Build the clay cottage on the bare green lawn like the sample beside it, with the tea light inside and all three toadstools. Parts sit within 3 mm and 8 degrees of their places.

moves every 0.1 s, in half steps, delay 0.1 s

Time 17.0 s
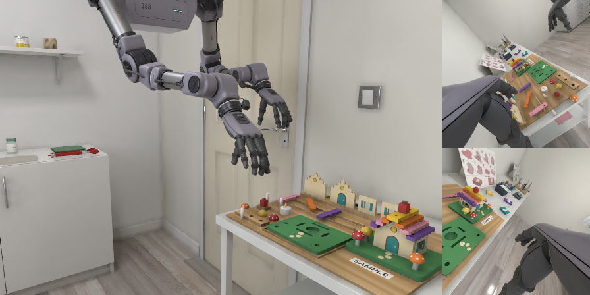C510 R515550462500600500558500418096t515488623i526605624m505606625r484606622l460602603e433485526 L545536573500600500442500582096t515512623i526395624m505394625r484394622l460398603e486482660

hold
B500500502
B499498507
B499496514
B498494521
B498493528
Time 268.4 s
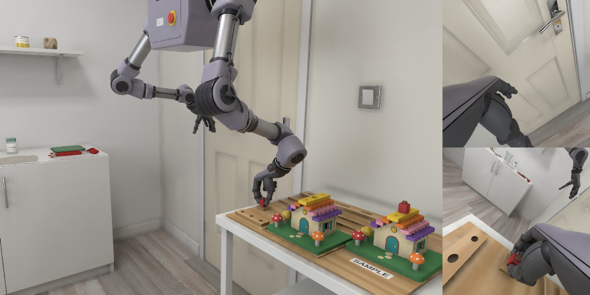C510 R535599530499600499441500581016t515533623i522563625m505563624r489540562l473538556e493508480 L477559684499600500419500441096t515512623i526395624m505394625r484394622l460398603e389497627

Rr500501497l500500498
Rr500501497l500501498
R500498500
R500492500r500501498l500501498
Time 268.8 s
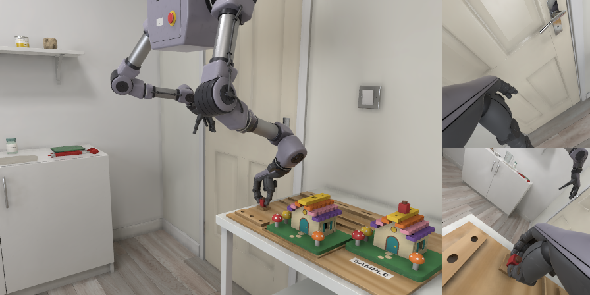C510 R535598530499600499442500581016t515532624i522563625m505563624r488541558l473539553e493508480 L477559684499600500419500441096t515512623i526395624m505394625r484394622l460398603e389497627

R502482496500506500500
R505464488500522500500
R512454477500540500500r500501499l500501499
R520454465500556500500
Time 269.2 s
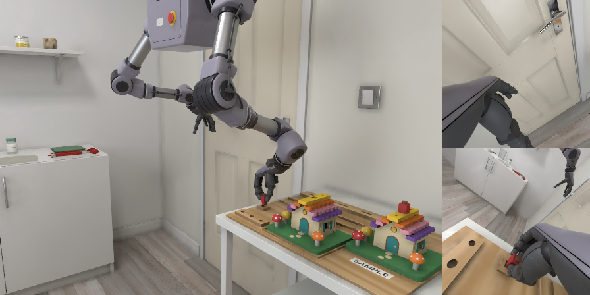C510 R536592528499600499454500589015t515532624i522563625m505563624r488542556l472539552e493503472 L477559684499600500419500441096t515512623i526395624m505394625r484394622l460398603e389497627

R525462458500566500500
R525470458502570499500
R522476461502572499500
R522478461500572500500
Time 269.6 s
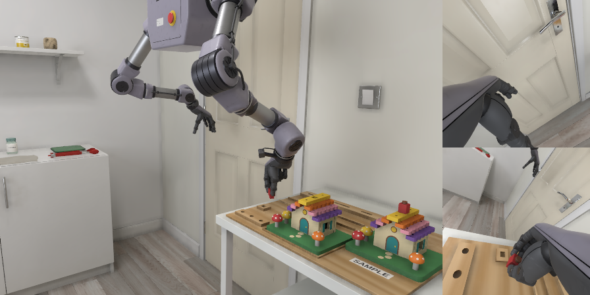C510 R541585520498600500501500600015t515532624i522563625m505563624r488543556l472540551e492490456 L477559684499600500419500441096t515512623i526395624m505394625r484394622l460398603e389497627

R522478461500572500500
R523480462499574498500
R522482463499574498500
R520482465499574498500
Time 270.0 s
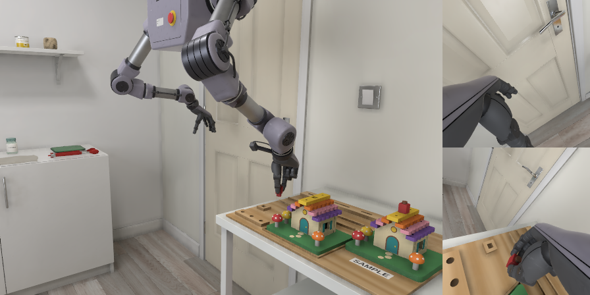C510 R546581513498600501545500589015t515532624i522563625m505563624r488543556l472540551e488484452 L477559684499600500419500441096t515512623i526395624m505394625r484394622l460398603e389497627

R518482466497570497500
R517482467497568497500
R517486470499564498500
R518486469499564498500
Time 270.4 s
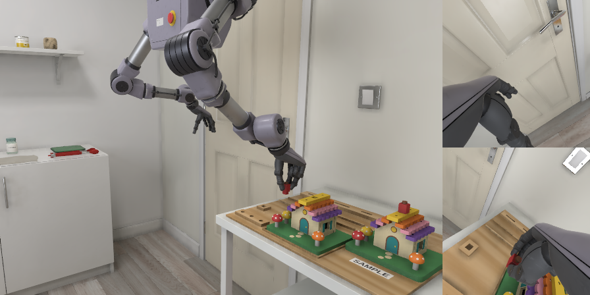C510 R550577506498600501584501554015t515532624i522563625m505563624r488543556l472540551e477481454 L477559684499600500419500441096t515512623i526395624m505394625r484394622l460398603e389497627

R518484469499566498500
R518482469499568498500
R520482468499570498500
R522480463499574498500
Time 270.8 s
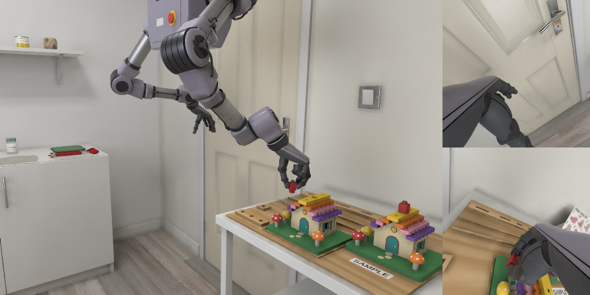C510 R553574500499600501599501515015t515532624i522563625m505563624r488543556l472540551e476480455 L477559684499600500419500441096t515512623i526395624m505394625r484394622l460398603e389497627

R522480463499574498500
R523480462498574501500
R525478461498572501500
R526478457498572501500
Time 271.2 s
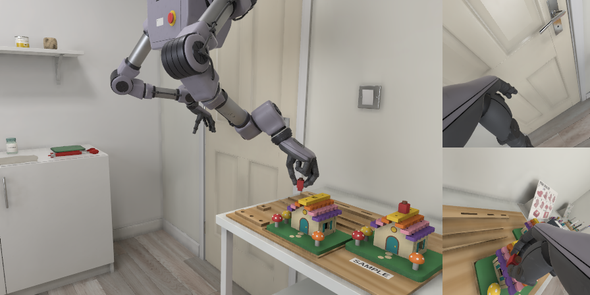C510 R559569491499600501591501458015t515532624i522563625m505563624r488543556l472540551e477484457 L477559684499600500419500441096t515512623i526395624m505394625r484394622l460398603e389497627

R528480453498572501500
R527492454498566501500
R523508459498556501500
R514516473498536501500
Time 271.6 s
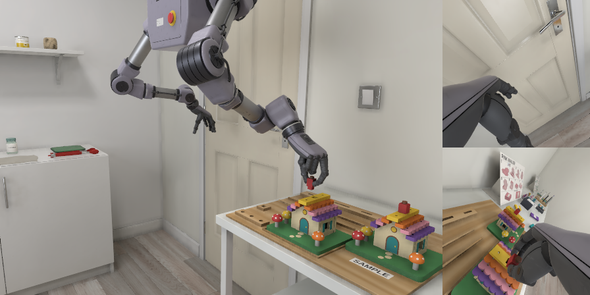C510 R564567482500600501563501422015t515532624i522563625m505563624r488543556l472540551e487488456 L477559684499600500419500441096t515512623i526395624m505394625r484394622l460398603e389497627

R507516489
hold
hold
hold
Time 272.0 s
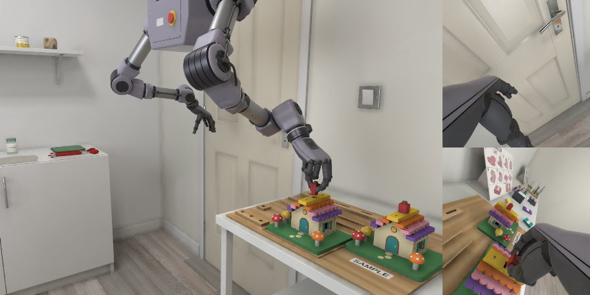C510 R565569480500600501558501418015t515532624i522563625m505563624r488543556l472540551e488489457 L477559684499600500419500441096t515512623i526395624m505394625r484394622l460398603e389497627

R500502500
hold
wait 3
R498502501499500498500
R500504503496500498500
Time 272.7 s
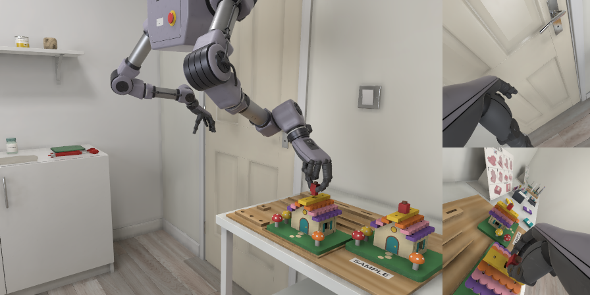C510 R565569480500600500558501419015t515532624i522563625m505563624r488543556l472540551e488489457 L477559684499600500419500441096t515512623i526395624m505394625r484394622l460398603e389497626

R500506503495498497500
R501506502t500511497m500496499
R500506500
R500504500
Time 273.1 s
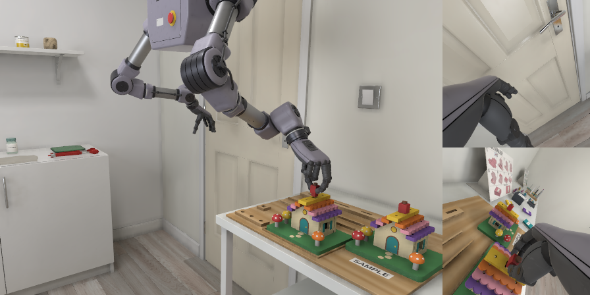C510 R565571481501600498559497419016t514532624i522563625m505563625r488543556l472540551e486492460 L477559684499600500419500441096t515512623i526395624m505394625r484394622l460398603e389497626

R500506500
R500506500
R500508500
R500508500
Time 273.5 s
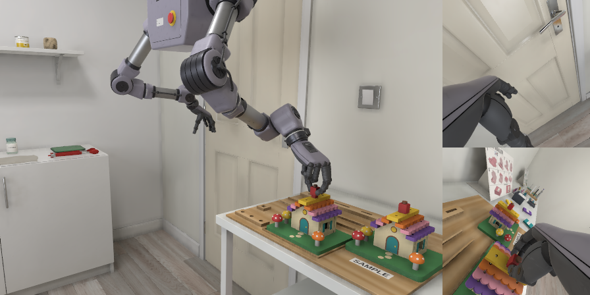C510 R565572481501600498559498419016t514532624i522563625m505563625r488543556l472540551e486492460 L477559684499600500419500441096t515512623i526395624m505394625r484394622l460398603e389497626

R500510500
R500508500
hold
Rm500494498
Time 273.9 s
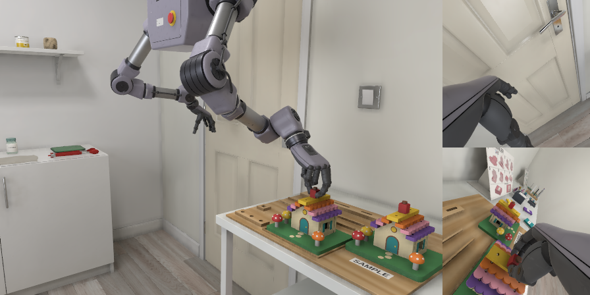C510 R565573481501600498559498419016t514532624i522563625m505563625r488543556l472540551e486493461 L477559684499600500419500441096t515512623i526395624m505394625r484394622l460398603e389497626

hold
hold
Rt501507498i500497499m500497498
Rt500501500i500499500m500499500
R500498500t500499500i500501500m500501500
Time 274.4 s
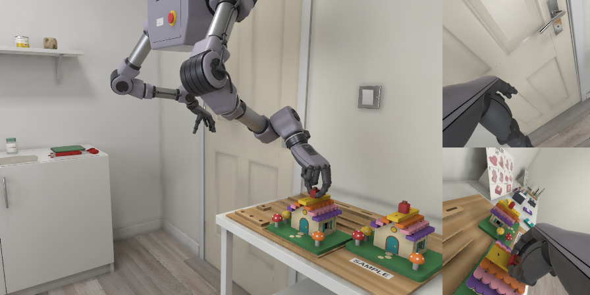C510 R565573481501600498559498419016t514532624i522563625m505563625r488543556l472540551e486493461 L477559684499600500419500441096t515512623i526395624m505394625r484394622l460398603e389497627

hold
Rt500499500i500501500m500501500
Ri500501500m500501500
Rt500496500i500504500m500504500
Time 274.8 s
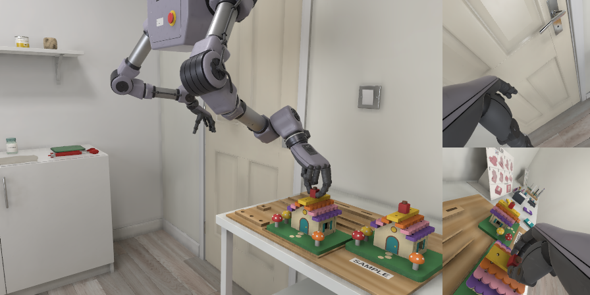C510 R565573481501600498559498419019t514530624i522564625m505565625r488543556l472540551e486493461 L477559684499600500419500441096t515512623i526395624m505394625r484394622l460398603e389497627

Rt500497500
Rt500497500r500499503l500499503
R500498500t501497500i500502500m500502500r500497506l500499504
R500492500t501494500i500505500m500505500r500498508l500499504
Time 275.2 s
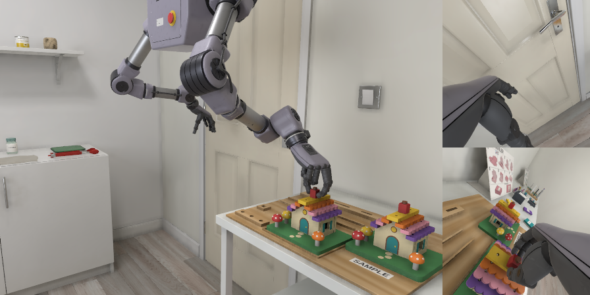C510 R565573481501600498559498419026t514527624i522568625m505569625r488542557l472539553e486493461 L477559684499600500419500441096t515512623i526395624m505394625r484394622l460398603e389497627

R500476503t501491500i501508500m500508500l500499504
R499456508t500489500i501510500m500510500r500500504l500499504
R496450532t500488500i501511500m500511500l500499503
R491458570t500488500i501511500m500511500
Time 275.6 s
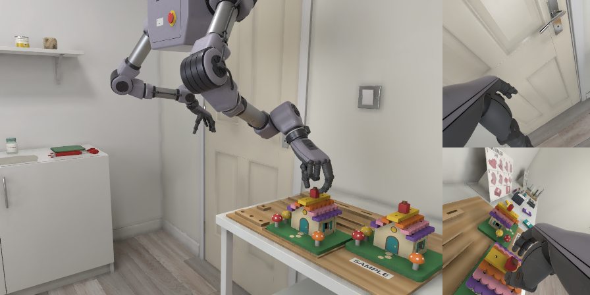C510 R565567482501600498559497419047t515516624i523578625m505578625r489540565l473538558e486491460 L477559684499600500419500441096t515512623i526395624m505394625r484394622l460398603e389497627

R487476600503500500500t500489500i501511500m500511500r500500501
R488490610504500502500t500489500i501511500m500510500
R489496598m500507500
R492500583501500502500
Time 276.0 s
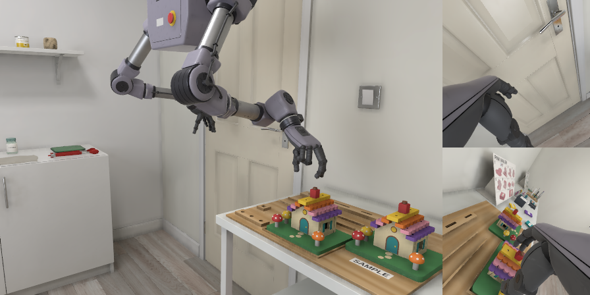C510 R562562499501600499559499419072t515504624i525591625m505591625r489540566l473538559e477502478 L477559684499600501419500441096t515512623i526395624m505394625r484394622l460398603e389497626

R492502556
R496500529
R499500511
R500500503
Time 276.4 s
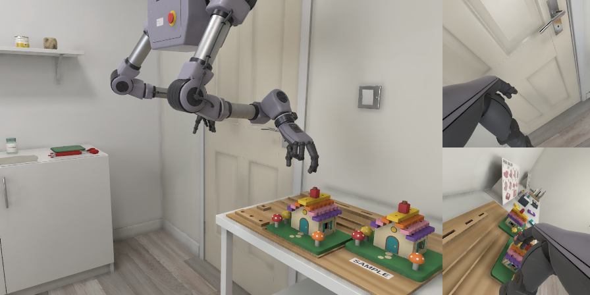C510 R561562512500600499559499419080t515499624i525594625m505594625r489540566l473538559e472507497 L477559684499600500419500441096t515512623i526395624m505394625r484394622l460398603e389497626

hold
hold
hold
hold
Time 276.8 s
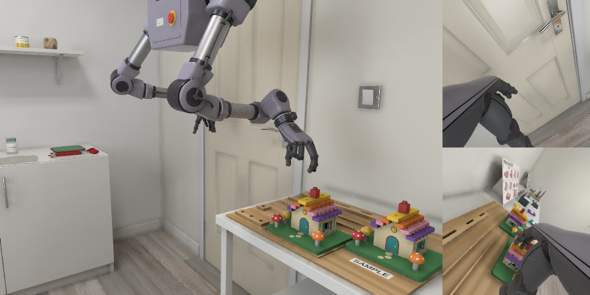C510 R561562512500600500559499419080t515499624i525594625m505594625r489540566l473538559e472507497 L477559684499600500419500441096t515512623i526395624m505394625r484394622l460398603e389497626

hold
hold
hold
hold
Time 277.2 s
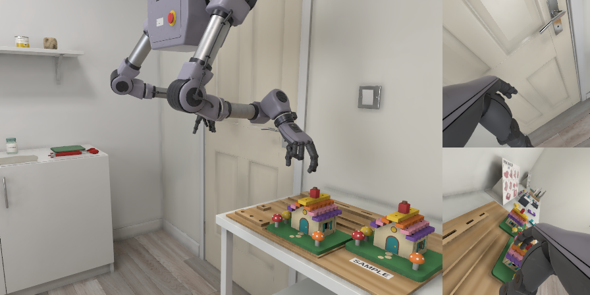C510 R561562512500600500559500419080t515499624i525594625m505594625r489540566l473538559e472507497 L477559684499600500419500441096t515512623i526395624m505394625r484394622l460398603e389497627

done
